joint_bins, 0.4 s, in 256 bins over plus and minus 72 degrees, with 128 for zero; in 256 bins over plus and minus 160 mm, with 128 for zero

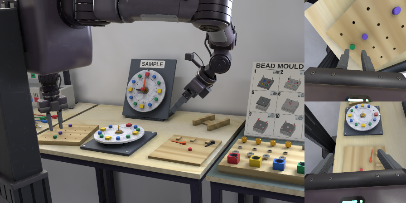R joints 81 60 -104 95 -60 37 13, 409 -188 189, -28 64 -72, 92 40 0, 110. L joints 60 88 -118 132 -41 -35 13, 188 305 67, 0 0 -100, 97 -25 0, 29. Torso joints 887. Base. Camera -530 -1083 571, 65 71 -27, 73 -68 -7

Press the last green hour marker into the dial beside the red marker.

128 128 128 128 128 128 128 254 126 129 126 127 133 128 125 68 128 128 128 128
